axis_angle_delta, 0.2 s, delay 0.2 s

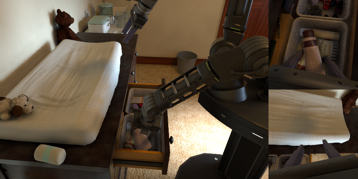R 258 -612 397, 24 -50 -83, -54 -78 31, 62. L 415 -306 62, -11 -36 -93, -67 71 -19, 73. Camera 852 166 746, -53 -63 -56, -77 64 0

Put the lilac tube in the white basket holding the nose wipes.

right position: 0.0 0.0 0.0
left position: -0.5 1.3 6.9; rotation: -0.71 -0.69 -0.14 0.1
